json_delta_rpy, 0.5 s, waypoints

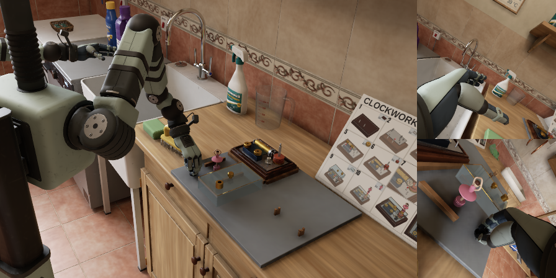R 373 -258 29, -2 -4 -100, -44 -90 5, 7, tips 12 28 105, 20 49 106, 5 47 106, -9 34 55. L 534 202 271, 19 -97 -15, -98 -19 0, 81, tips 13 10 103, 18 -89 104, 3 -89 105, -11 -90 102. Base. Camera -514 -808 761, 75 42 -51, 50 -86 3

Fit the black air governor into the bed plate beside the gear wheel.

{"right": {"position": {"x": 0.0, "y": 0.1, "z": -0.4}, "grip": 0.00, "thumb": {"thumb_x": 0.8, "thumb_y": 7.6, "thumb_z": -2.2}, "index": {"index_x": -0.1, "index_y": -3.5, "index_z": -0.8}, "middle": {"middle_x": 0.0, "middle_y": -1.8, "middle_z": -1.1}, "ring": {"ring_x": 0.0, "ring_y": 0.0, "ring_z": -2.0}}, "left": {"position": {"x": 0.1, "y": 0.0, "z": -0.1}}}
